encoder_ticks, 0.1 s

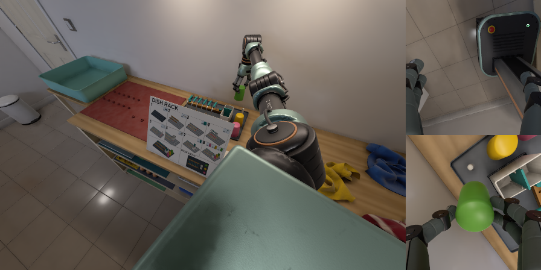R joints 51 63 34 34 -102 -124, 393 -773 1053, -1 0 -100, 26 96 0, 42, tips 0 -29 145, 12 29 147, -12 30 147. L joints -50 14 133 12 -85 90, 145 258 788, -5 -4 -100, -16 -99 4, 126, tips 0 75 145, 12 -74 147, -12 -74 147. Torso joints 766. Base. Head -50 51. Camera 99 -61 1522, 40 -48 -78, -77 -64 0
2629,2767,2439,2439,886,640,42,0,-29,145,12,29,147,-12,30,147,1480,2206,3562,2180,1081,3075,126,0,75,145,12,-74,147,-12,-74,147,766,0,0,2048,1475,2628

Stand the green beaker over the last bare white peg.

2599,2779,2460,2470,883,650,27,0,-19,143,12,21,145,-12,20,145,1480,2206,3563,2179,1081,3075,126,0,75,145,12,-74,147,-12,-74,147,766,0,0,2048,1476,2628
